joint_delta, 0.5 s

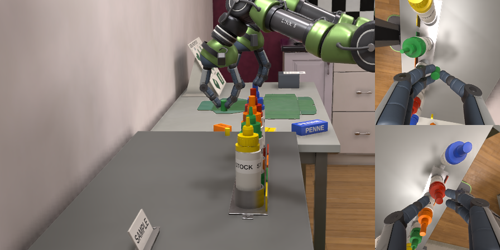R joints 5 -7 122 20 -83 149, 453 -219 227, -4 -2 -100, -87 -48 5, 30, tips 0 -24 145, 12 23 146, -12 23 146. L joints -34 11 98 -22 -79 -144, 512 -24 211, -5 -1 -100, 100 7 -5, 5, tips 0 11 145, 12 -12 146, -12 -10 147. Torso joints 829. Base. Camera 394 1327 483, 15 -96 -23, -99 -14 -3

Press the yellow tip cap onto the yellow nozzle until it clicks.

R626597297508597459494t500504499i500497500m500496499 L478416660487411500495t500489495i500509497m500509496 B500500500
